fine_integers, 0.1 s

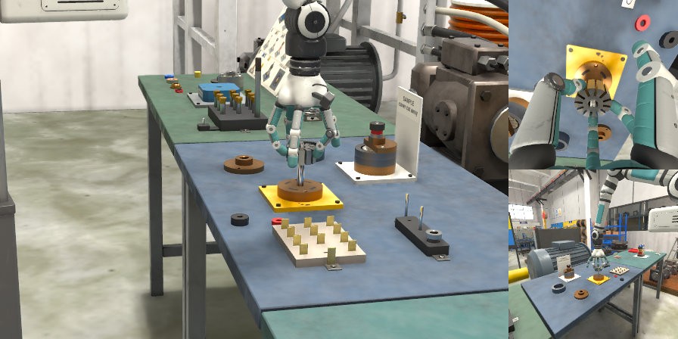R 529 -31 105, 0 0 -100, -56 83 0, 53, tips 0 -32 146, 89 -29 145, 20 28 146, -21 29 146, -89 -29 145. Base. Camera -222 -1446 542, 40 87 -29, 91 -41 2
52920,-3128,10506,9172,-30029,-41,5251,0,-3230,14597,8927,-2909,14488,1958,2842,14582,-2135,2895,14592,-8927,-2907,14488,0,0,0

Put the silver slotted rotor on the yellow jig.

52909,-3111,8114,9169,-30044,-33,3774,0,-734,13395,8938,-2903,14481,666,1021,13638,-776,932,13592,-8938,-2902,14481,-2,3,0
